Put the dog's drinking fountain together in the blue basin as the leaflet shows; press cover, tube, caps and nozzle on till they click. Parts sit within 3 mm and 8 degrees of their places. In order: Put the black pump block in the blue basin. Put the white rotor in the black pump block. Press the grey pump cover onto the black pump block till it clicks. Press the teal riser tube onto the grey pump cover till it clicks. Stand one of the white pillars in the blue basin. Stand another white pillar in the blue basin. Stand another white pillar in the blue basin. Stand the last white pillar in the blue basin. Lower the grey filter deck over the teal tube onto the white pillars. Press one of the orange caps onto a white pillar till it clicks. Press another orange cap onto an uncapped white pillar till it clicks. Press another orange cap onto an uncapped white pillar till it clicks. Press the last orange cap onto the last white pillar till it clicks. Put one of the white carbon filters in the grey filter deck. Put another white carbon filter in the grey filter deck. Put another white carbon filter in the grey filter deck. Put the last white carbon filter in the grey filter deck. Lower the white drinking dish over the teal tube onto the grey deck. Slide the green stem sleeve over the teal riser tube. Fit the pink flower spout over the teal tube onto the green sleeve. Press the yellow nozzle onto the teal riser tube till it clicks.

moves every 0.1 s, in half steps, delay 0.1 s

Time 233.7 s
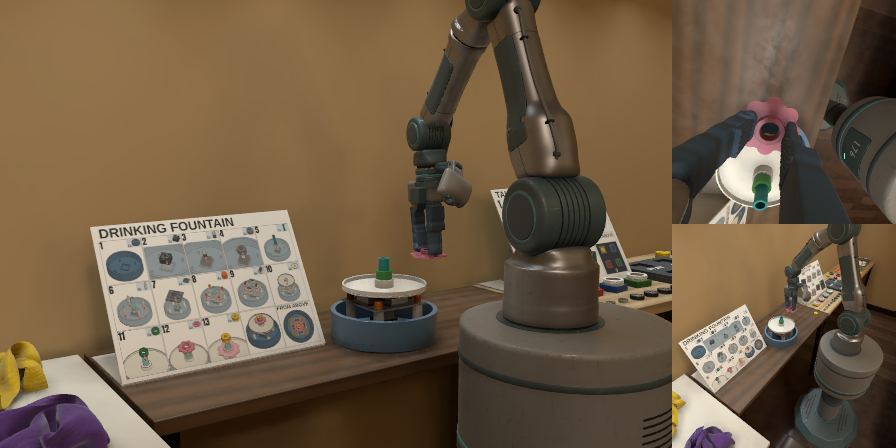C508 R552578649504600492548491413035e576451590

R416468436498496501500
R421476438
R432492448499498502500
R447508458499498502500
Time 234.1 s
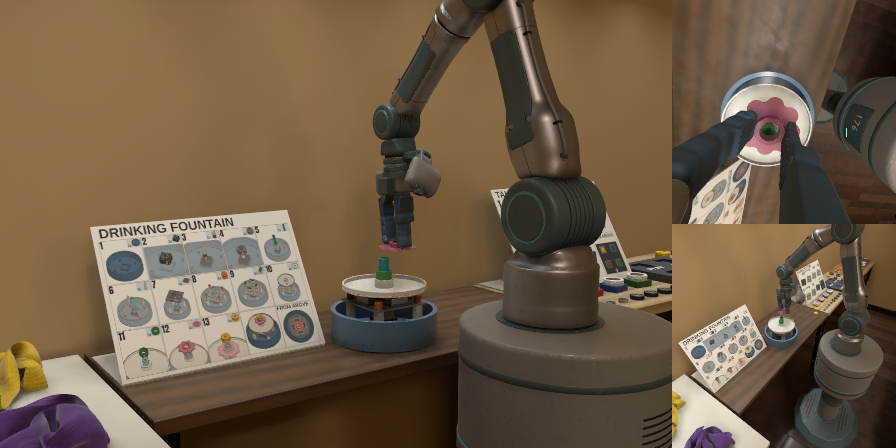C508 R535572636505600492550491414035e573448580

R468514475499498502500
R487512489
hold
R501500498
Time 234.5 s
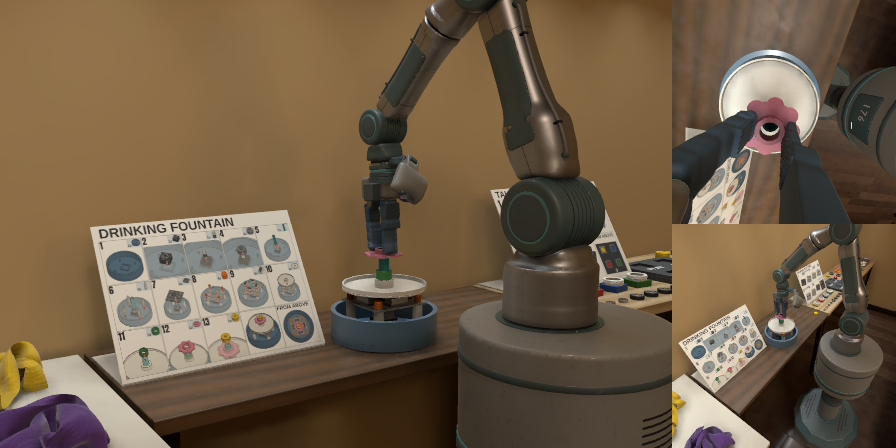C508 R529575632504600492551491415035e570449580

hold
hold
hold
hold
hold
R502498499
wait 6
R501500498
R501502498499500498500
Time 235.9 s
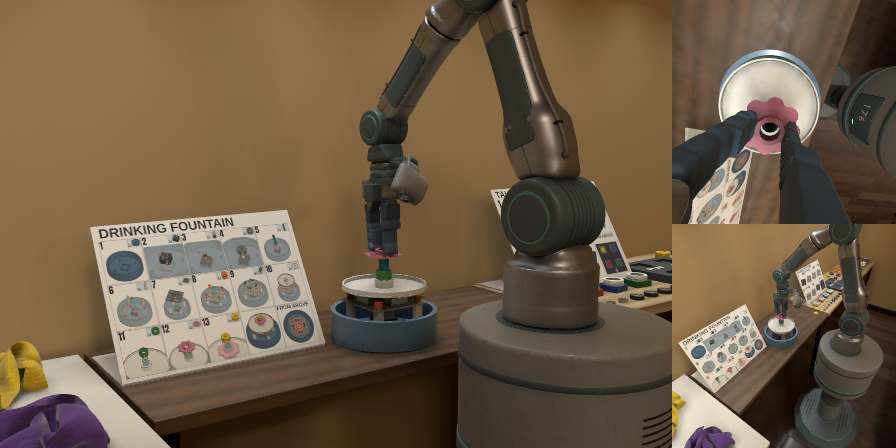C508 R529575632504600492551491414035e570449580

R501504498
R501506498
R501508498
R501510498
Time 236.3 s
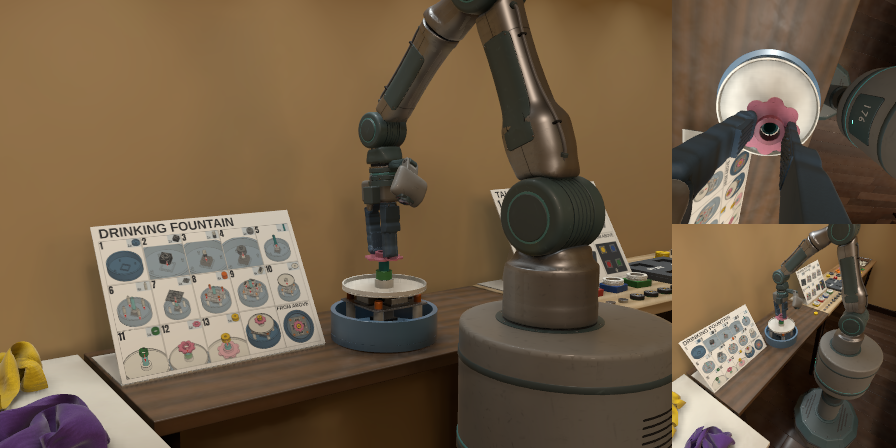C508 R529577632505600491551490415035e569449581

R502510499
R502508499
R501508498
R501508498
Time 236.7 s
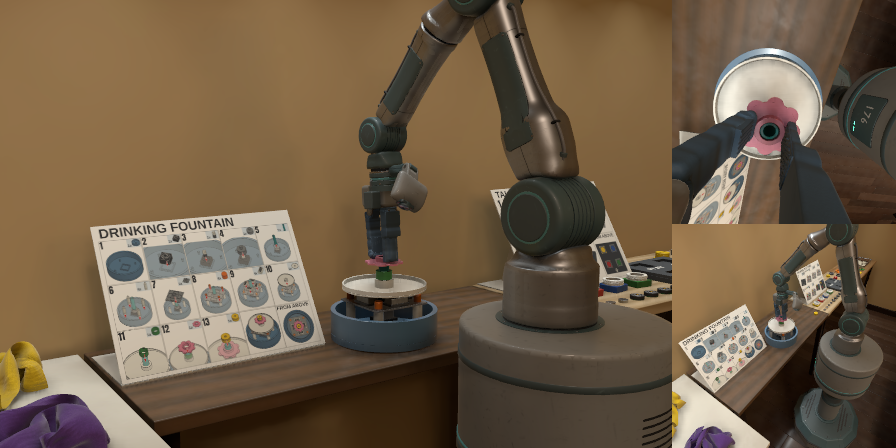C508 R529579632505600491551490415035e568450582

R499508498
R500508500
R502508499
R501508498
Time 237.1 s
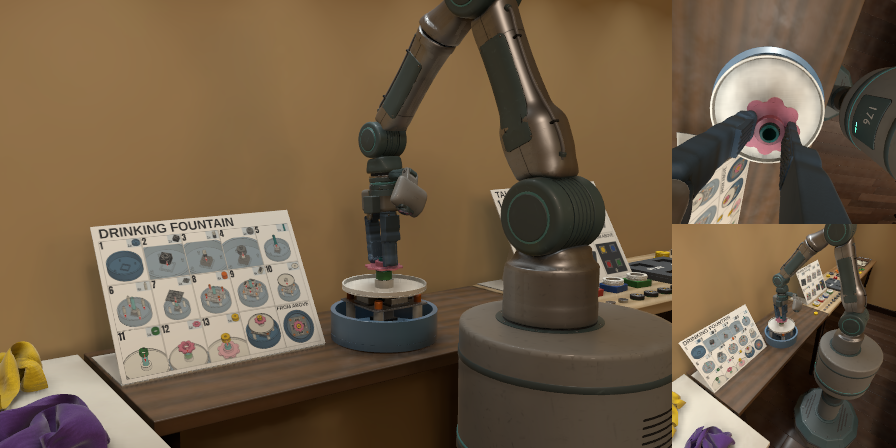C508 R529581632505600491551490415035e567450583

R501506498
hold
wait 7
R501498498500500500510
R501498498500500500507
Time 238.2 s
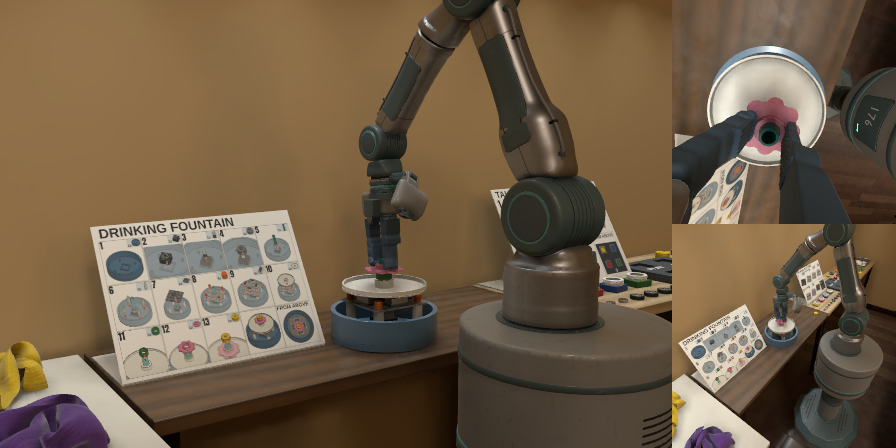C508 R529583632505600491551490415035e566451584

hold
hold
hold
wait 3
R501494498
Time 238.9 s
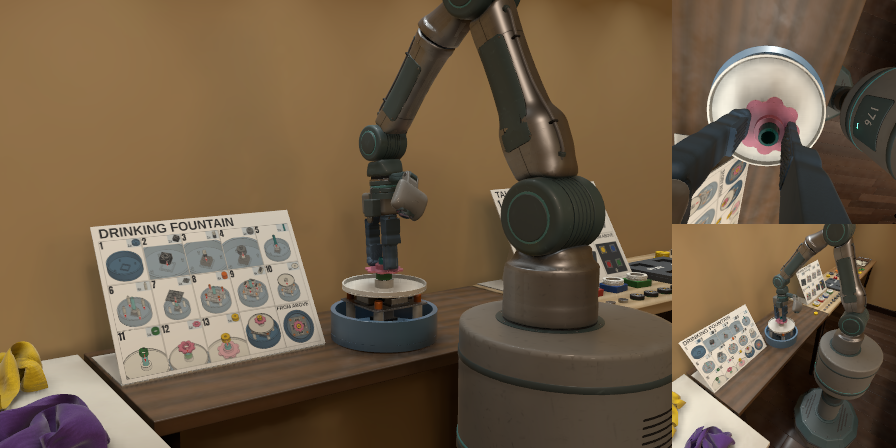C508 R529583632505600491551490415042e566451584

R501490498
R506480500
R514470505500504500503
R530472513501512502500
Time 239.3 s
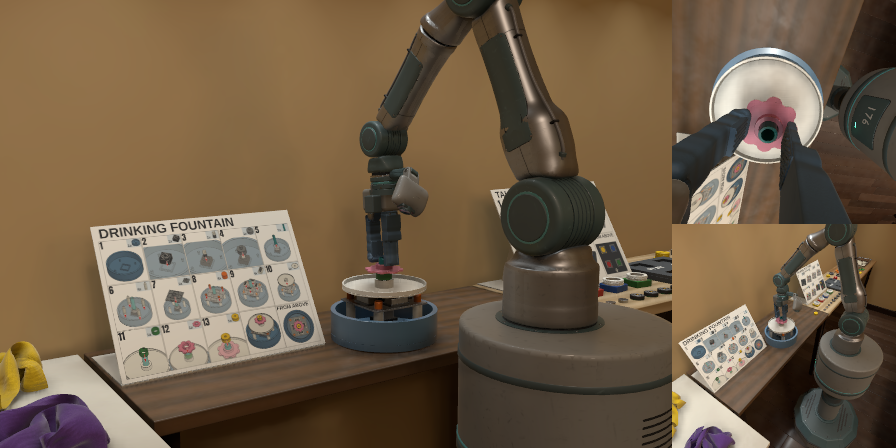C508 R530580632505600491551490414042e567450583

R549480522502518501500
R569498531502526499500
R583514540502532499500
R591526544502534499500
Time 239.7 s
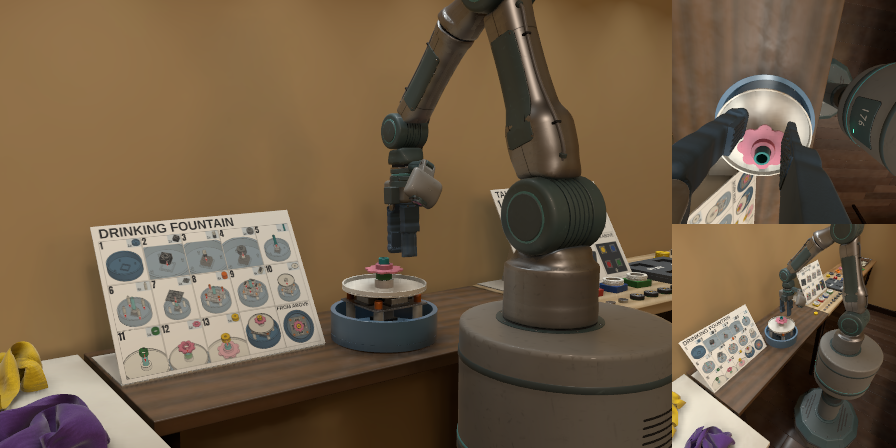C508 R541578638502600492536491407045e573449582

R593532543504534499500
R593536543504534499500
R593538543504534499500
R591538544506534498500
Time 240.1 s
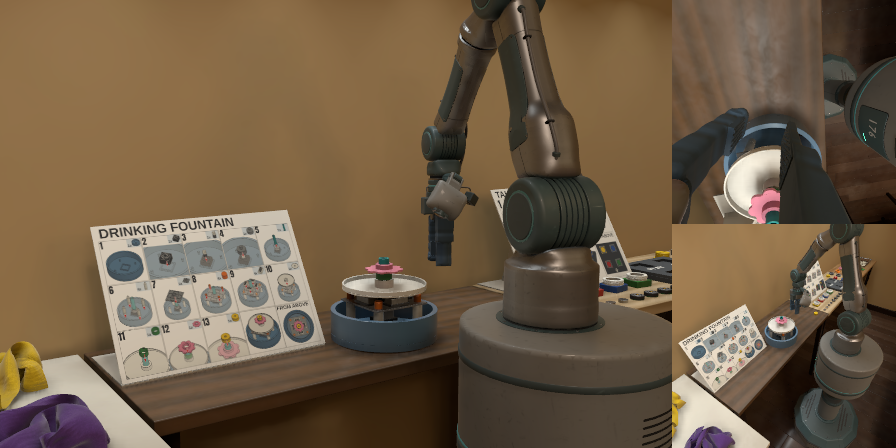C508 R561585648499600493512493401045e579450589

R590538542505534497500
R590538542503534497500
R591538544503534497500
R591538544505534497500
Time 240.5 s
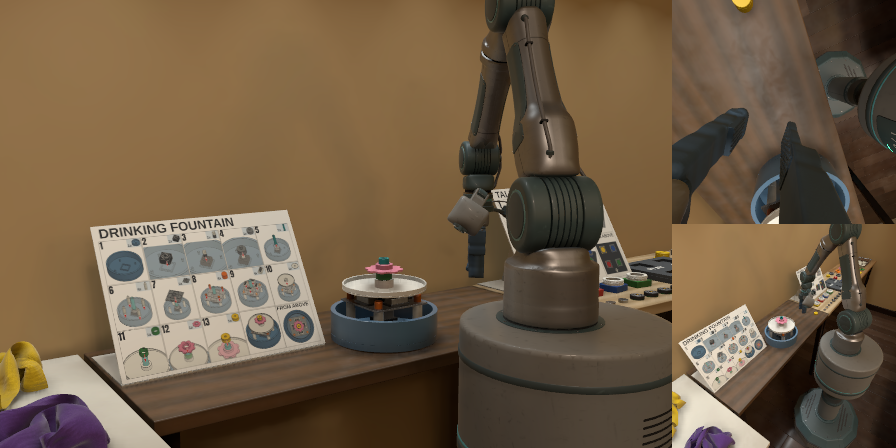C508 R581594657498600495486495401045e586455600

R590538542505534497500
R590540542505534497500
R591540544505532497500
R586540541503532497500
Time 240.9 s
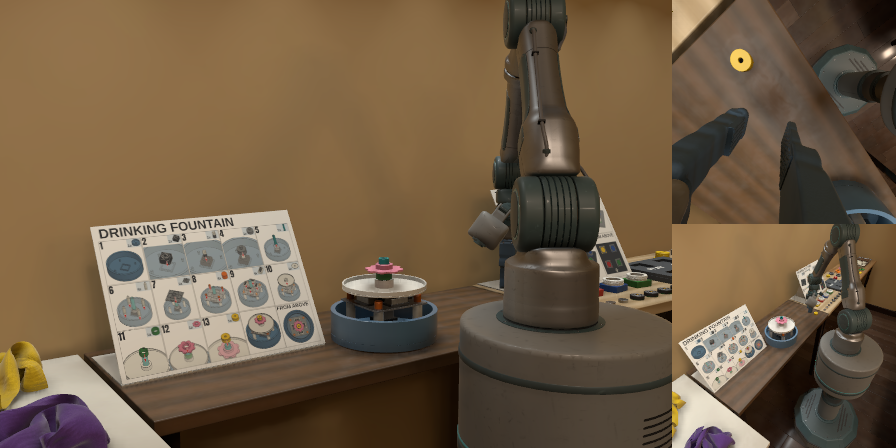C508 R600602667499600498462498408045e595461610

R578538537503530497500
R567536532503524497500
R552532525503520497500
R531522514503512497500
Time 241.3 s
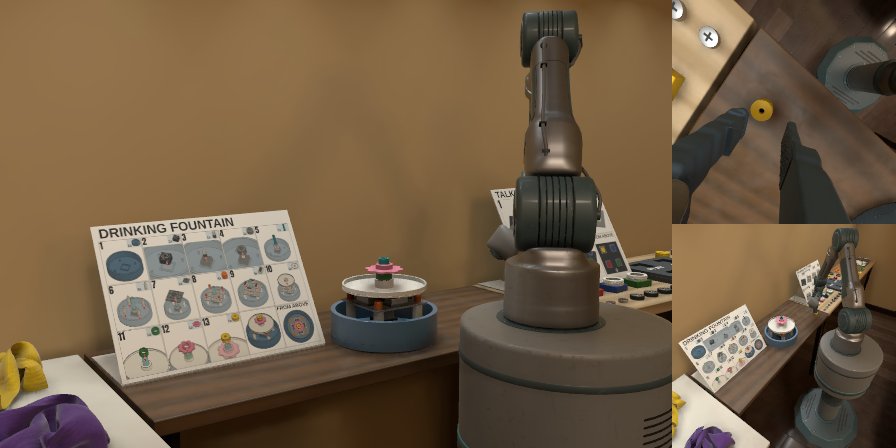C508 R616611675499600499444499417045e604469619

R516512506501506498500
hold
hold
hold
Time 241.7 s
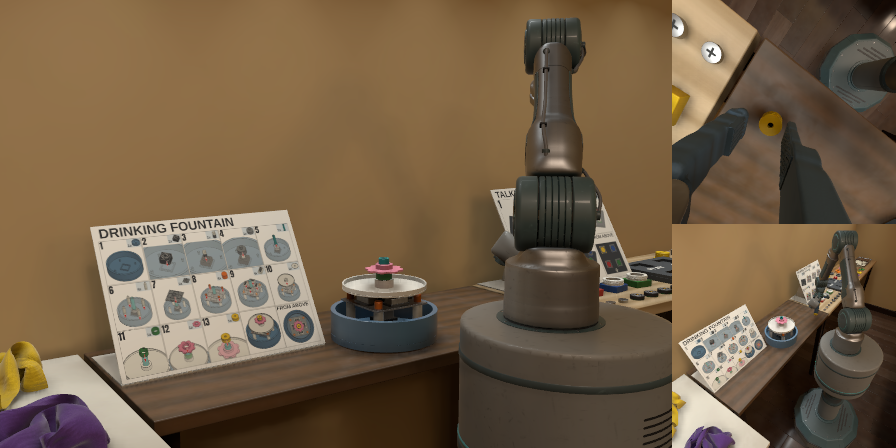C508 R619613676500600500440500420045e607472622

R499498498
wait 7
R499496496
hold
hold
hold
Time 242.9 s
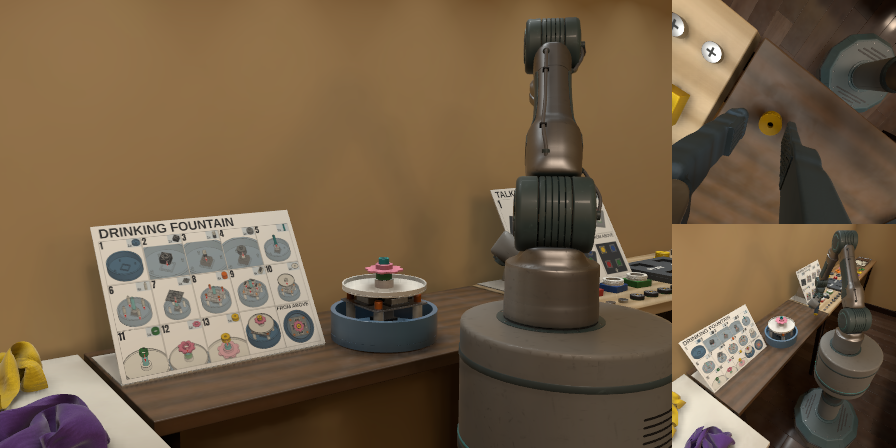C508 R619613676500600500440500420045e607472622

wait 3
R499506498
R498516499
R499524498
R502524499
R502518499
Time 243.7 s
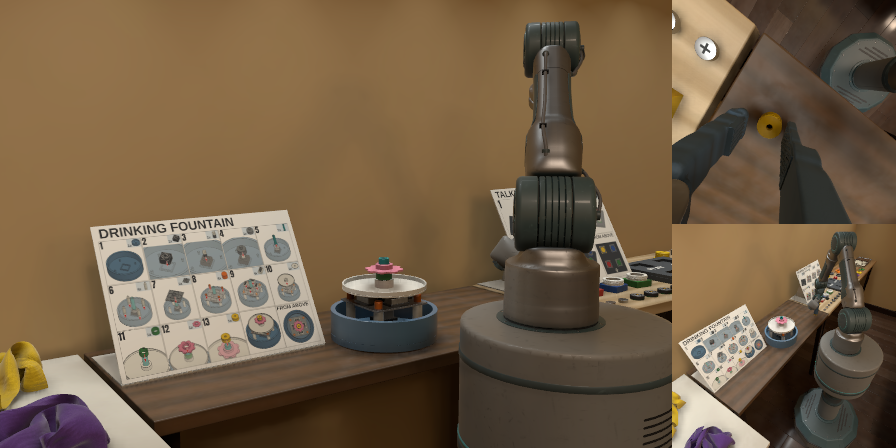C508 R619617676500600500440500420045e607474624

R502508501
hold
hold
R499498498502500499460
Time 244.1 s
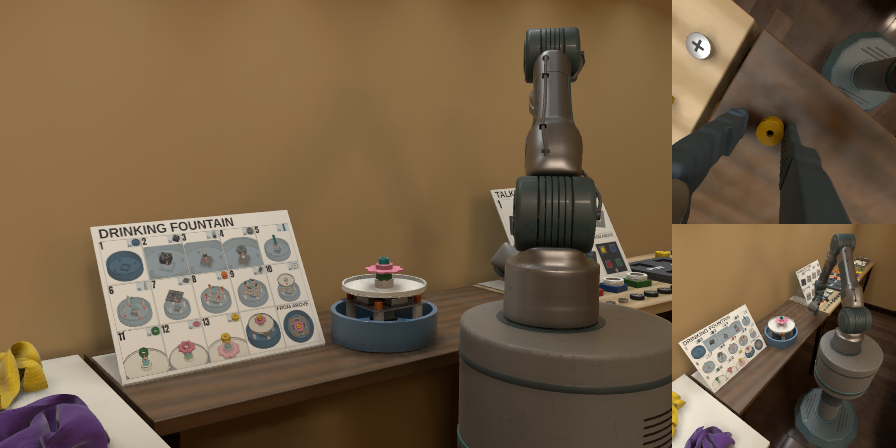C508 R619620677500600500440500420045e608476626

R499498498502500499460
R499498496500500500460
R499496496500500500469
hold
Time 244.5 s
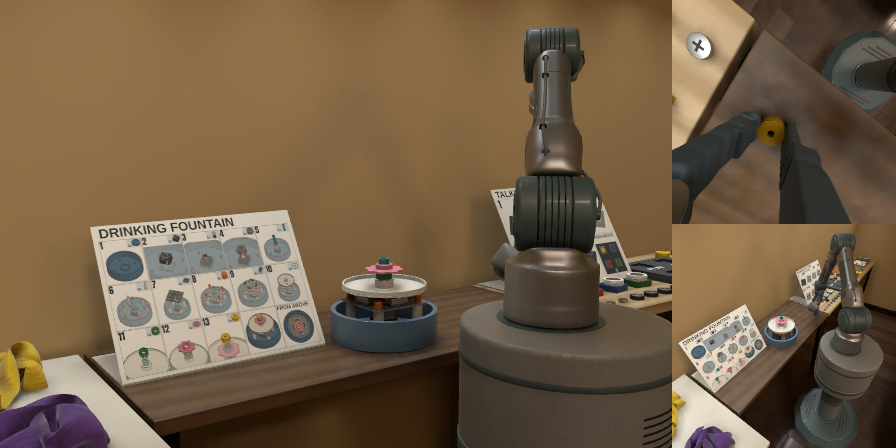C508 R619620677500600500440501420030e608476625

hold
hold
R497488497
R492478494
R476462488
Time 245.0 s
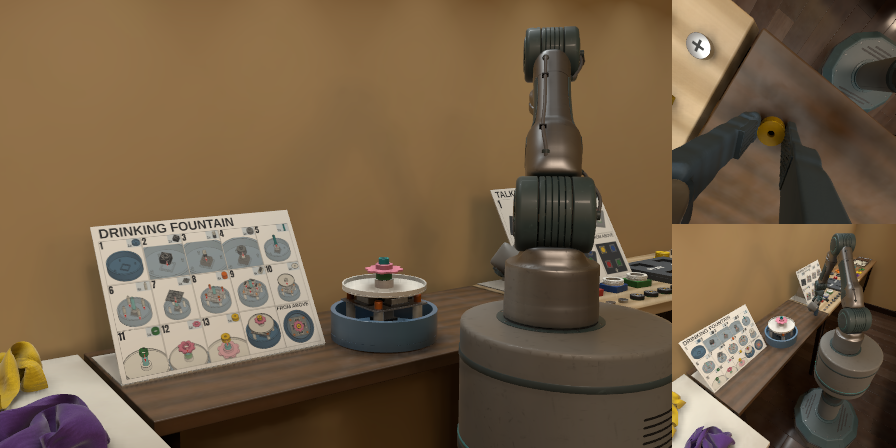C508 R619619677500600501440501420030e607475625

R459452480500502500500
R440446469498504501500
R426446462498504501500
R417448460501504502500
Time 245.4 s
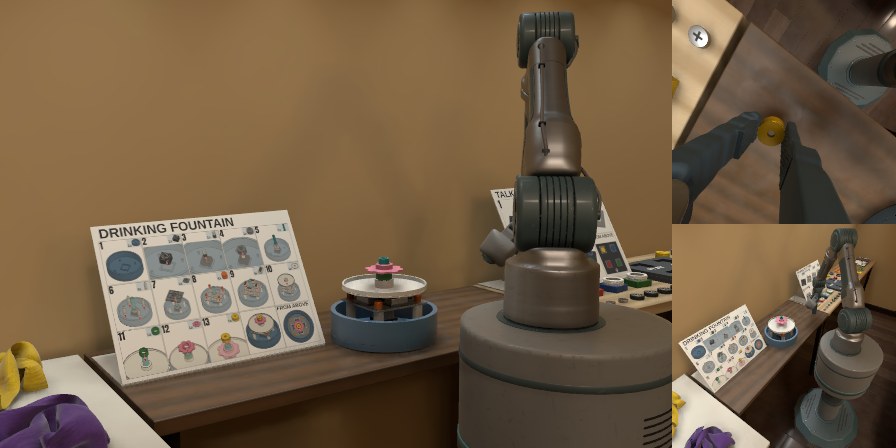C508 R611610673501600501439501421030e602468618

R414450459501504502500
R414452457499504502500
R414452457499504502500
R414454457499504502500
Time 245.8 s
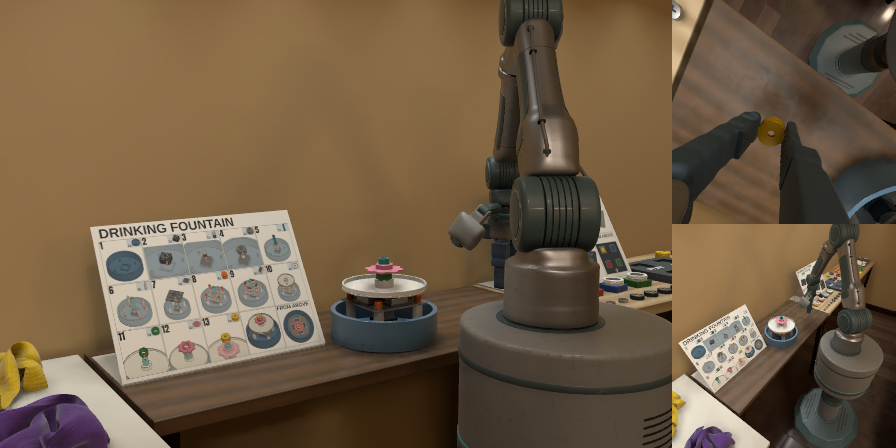C508 R593600664501600501437501423030e591459607

R412454458498504501500
R412454458498504501500
R412454458501504502500
R412454458501504502500
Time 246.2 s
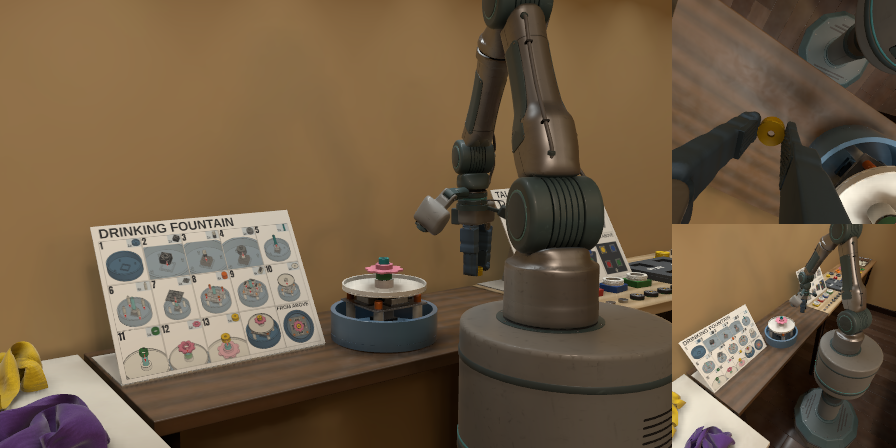C508 R574590656501600501434501425030e583453596

R412454458499504502500
R412456458499504502500
R412458458499506502500
R409460456
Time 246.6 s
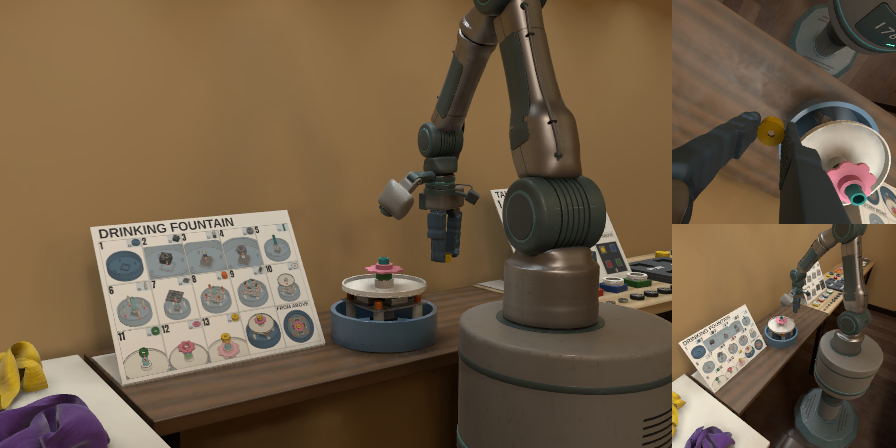C508 R555581647501600501432501427030e578449584

R410464458499504502500
R412470459499504502500
R419478462499504502500
R431494467
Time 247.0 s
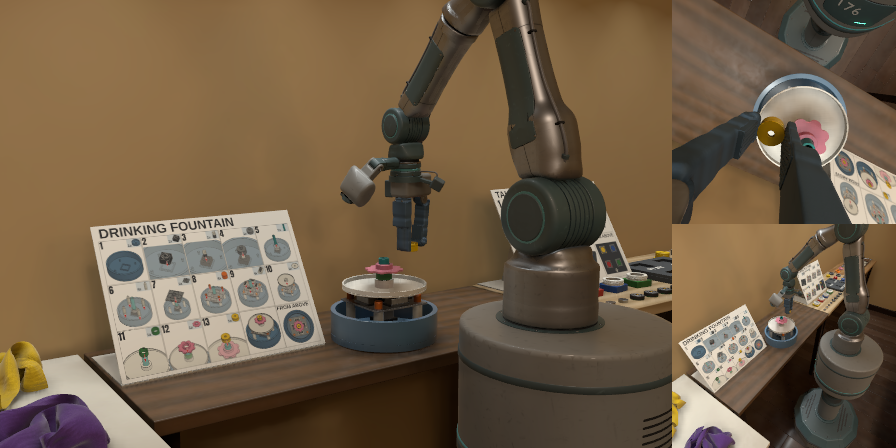C508 R536574638501600501429501429030e574447577

R448508475499502502500
R469514486
R488510495500502500500
R498504499
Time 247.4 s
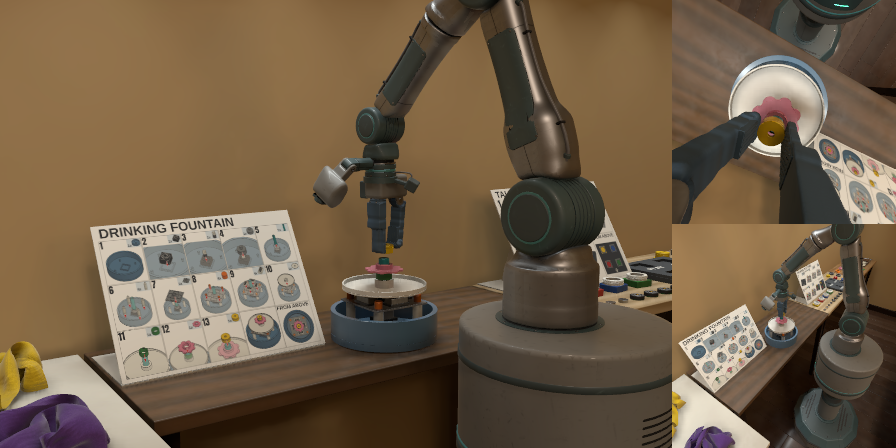C508 R524575633500600500428500431030e570448577

R499500498
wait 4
R502498499
hold
R504498499
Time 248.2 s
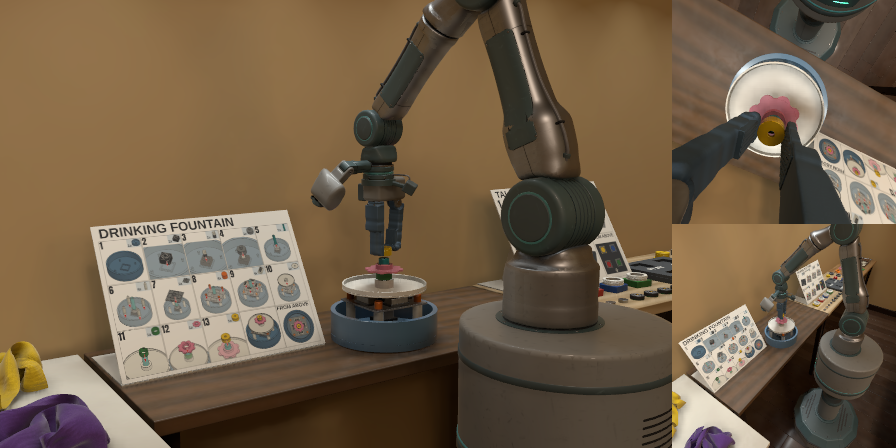C508 R524575633500600500428501431030e569448578

hold
R502498499
hold
hold
hold
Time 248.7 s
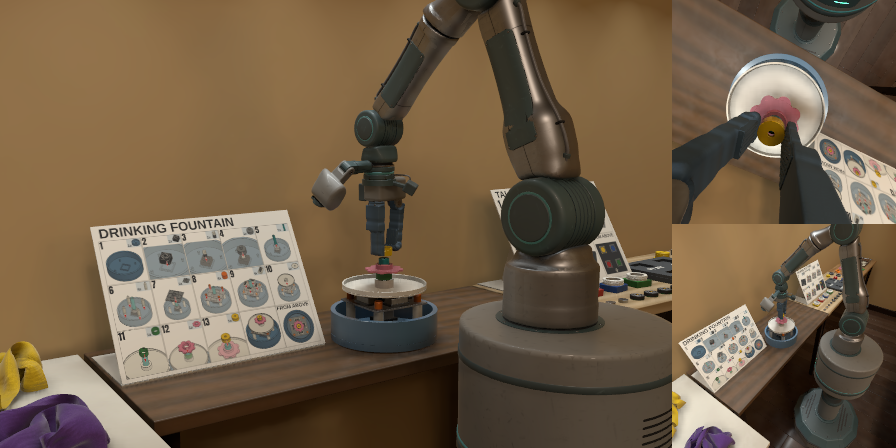C508 R524575633500600500428501431030e569448578

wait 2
R501500498
R499502496
R499506496
R499508498
R502508499
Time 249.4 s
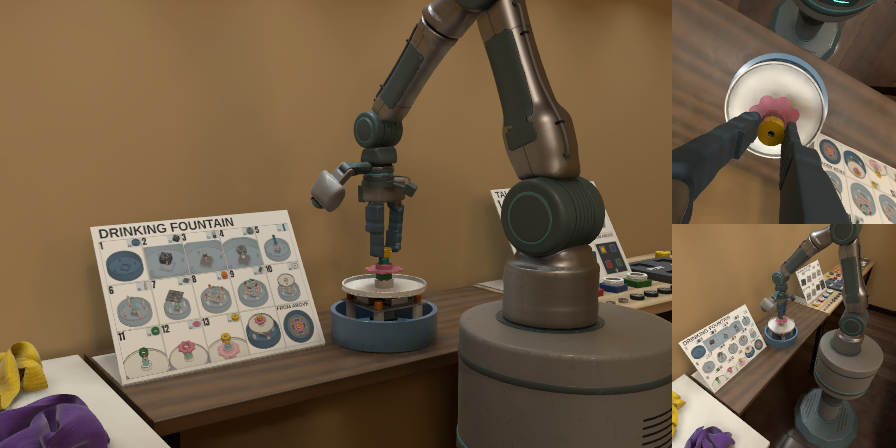C508 R524576633500600500428501431030e569449578

R502508499
R501510498
R501512498
R501512498
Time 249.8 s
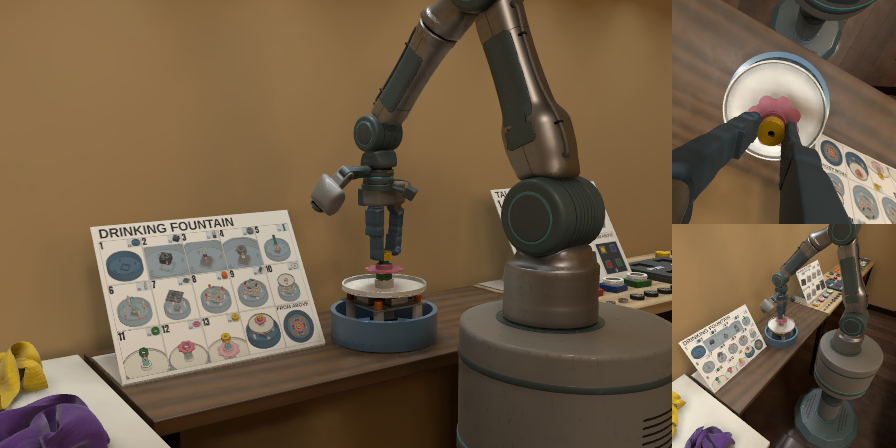C508 R524578633500600501428501431030e568449579

R503514497
R503518497
R501520498
R501518498
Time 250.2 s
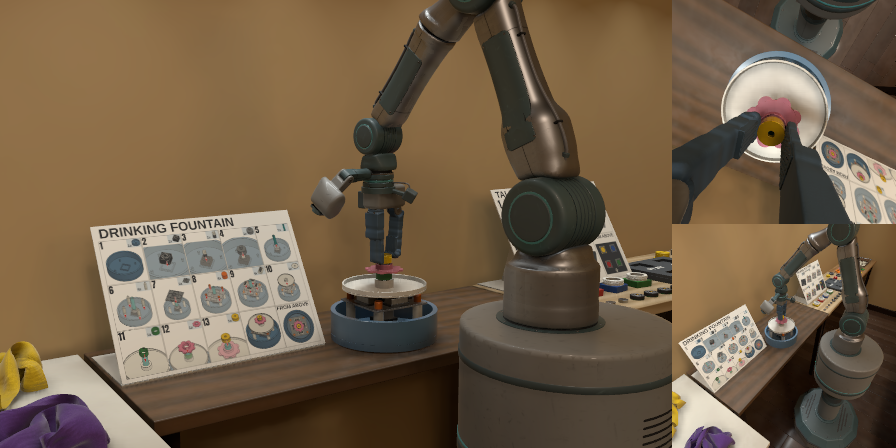C508 R524580633500600501428501431030e567449580

R501498498
hold
hold
hold
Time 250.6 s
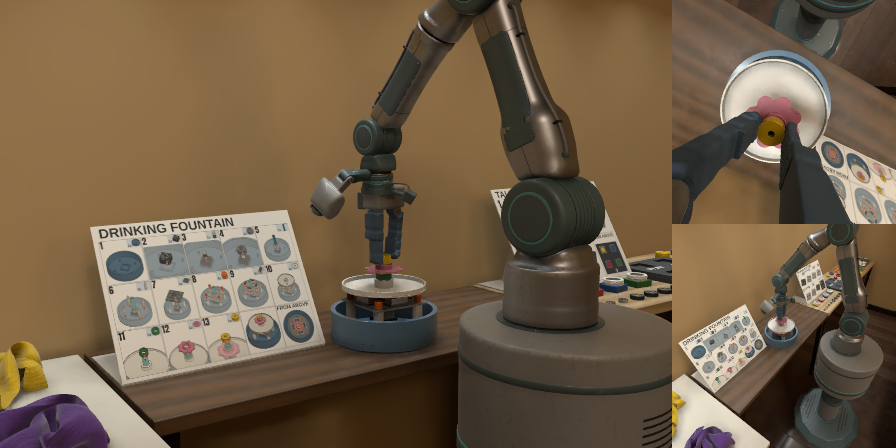C508 R523580633500600500428501431030e567450580

hold
hold
R503498497500500500510
hold
hold
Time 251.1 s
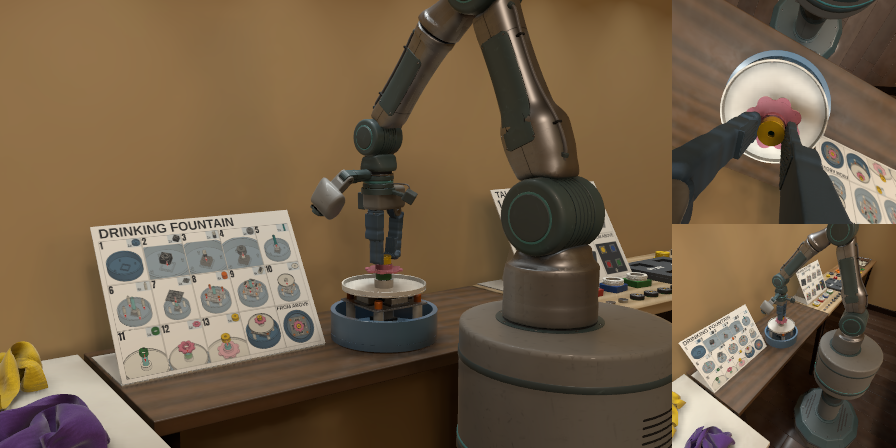C508 R524580633500600501428501431030e567449580

hold
hold
hold
hold
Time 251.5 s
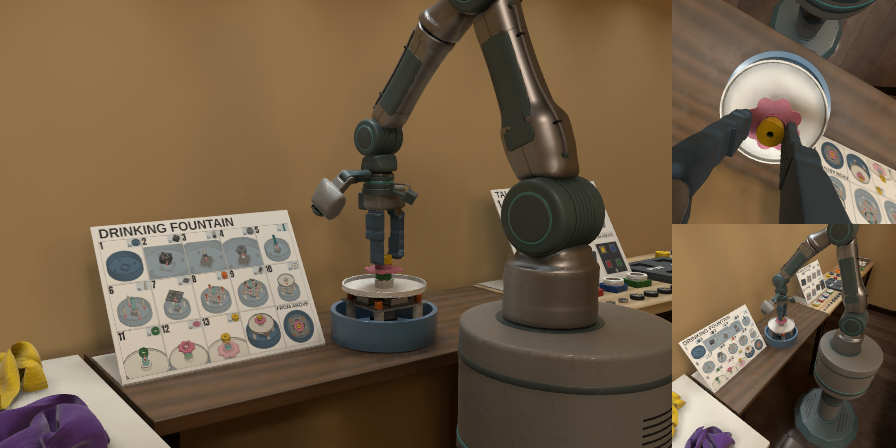C508 R524580633500600501428501431040e567449580

hold
R499496498
R499490498
R499476498
R501462498
R504446493
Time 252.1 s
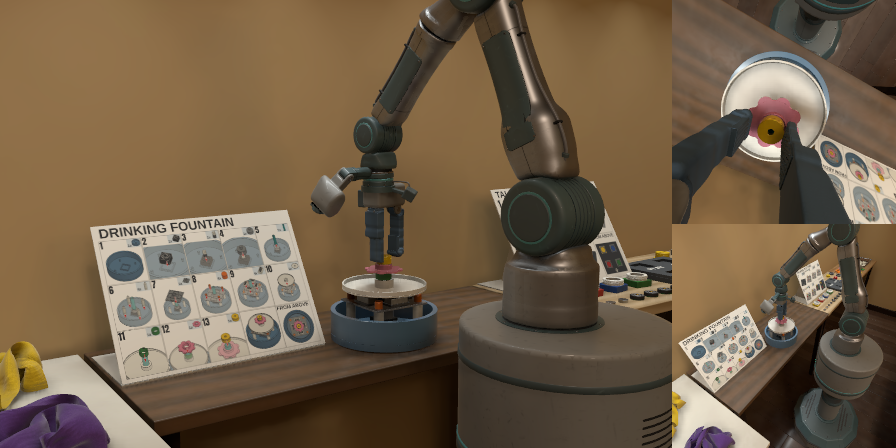C508 R524578633500600501428501431040e568449579

R508436490
R514438484
R520450476
R527458468
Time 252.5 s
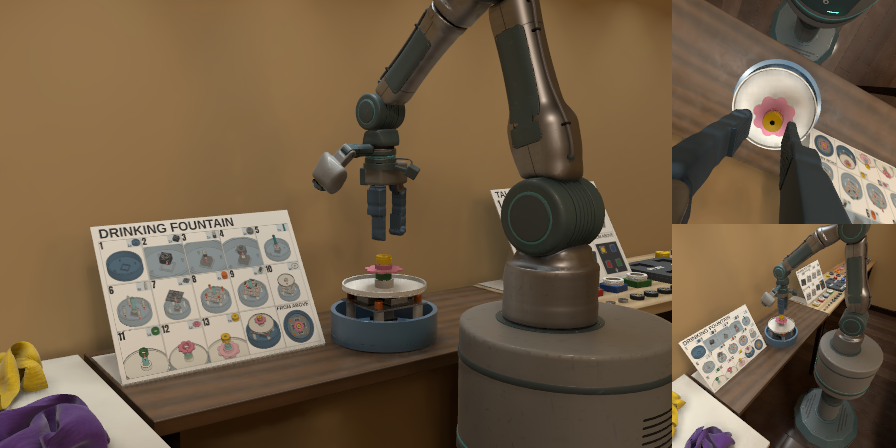C508 R525566631500600501428501431040e574446571

R531462463
R539468454
R542474449
R540480450
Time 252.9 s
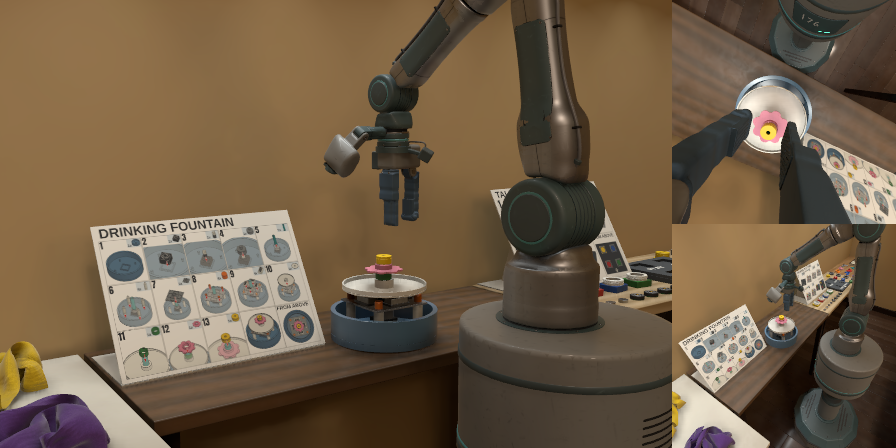C508 R532558623500600501428501431040e583443561

R534484458
R525488470
R516492481
hold
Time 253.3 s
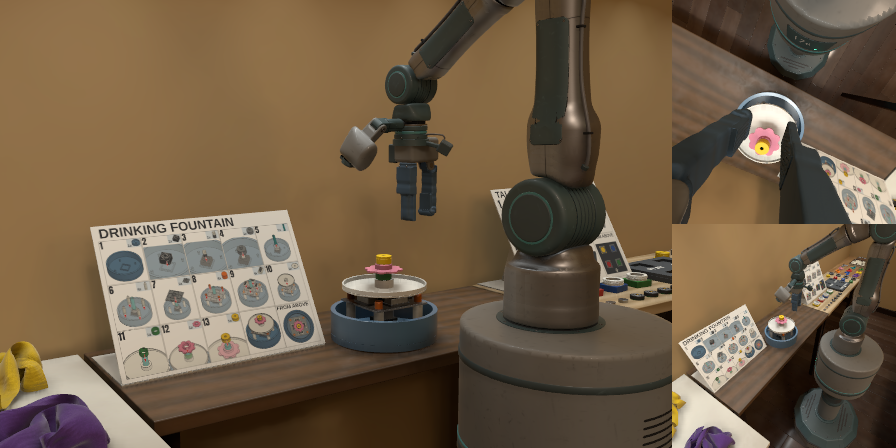C508 R539555614500600501428501431040e591443551

R503498497
hold
hold
hold
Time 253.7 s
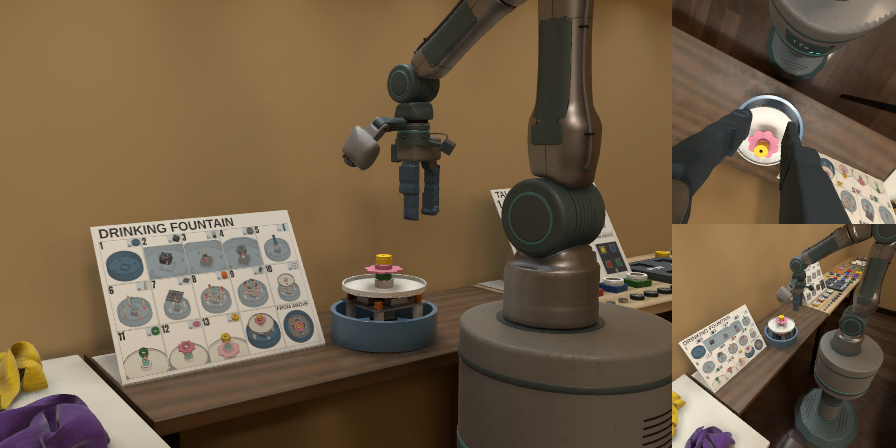C508 R540554613500600501428501431040e592443550

hold
hold
hold
hold
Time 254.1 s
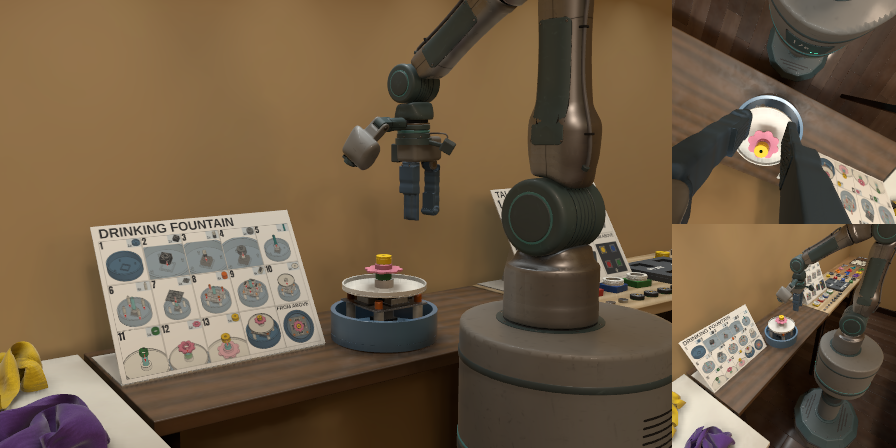C508 R540554613500600501428501431040e592443550

hold
hold
hold
hold
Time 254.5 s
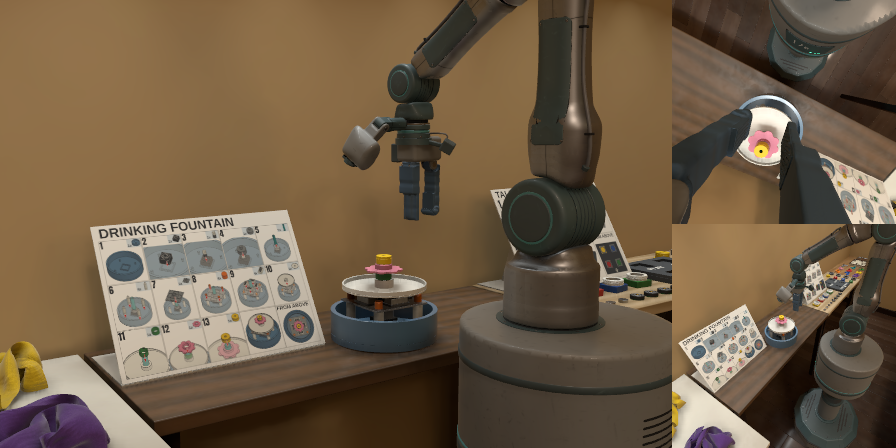C508 R540554613500600501428501431040e592443550

done
